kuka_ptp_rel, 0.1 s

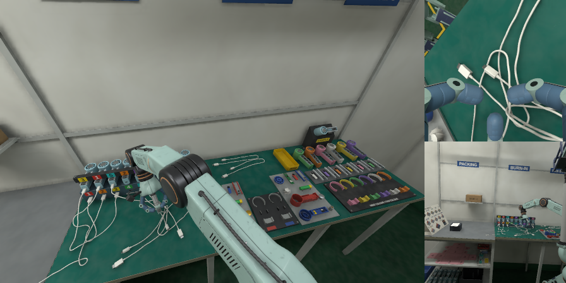R joints -17 60 49 4 93 12, 500 187 79, -51 -5 -86, 86 7 -51, 28, tips 0 -22 133, 19 11 133, -19 11 133. Torso joints 266. Base. Camera 50 169 731, 71 -38 -59, -47 -88 0

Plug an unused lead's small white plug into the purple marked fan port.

PTP_REL {A1 -0.03, A2 -0.13, A3 1.03, A4 0.01, A5 -0.90, A6 -0.03}
GRIP(17.7)
SET_thumb({thumb_x 0.0, thumb_y 4.0, thumb_z -3.0})
SET_index({index_x -7.0, index_y -4.0, index_z -4.0})
SET_middle({middle_x 7.0, middle_y -3.0, middle_z -4.0})
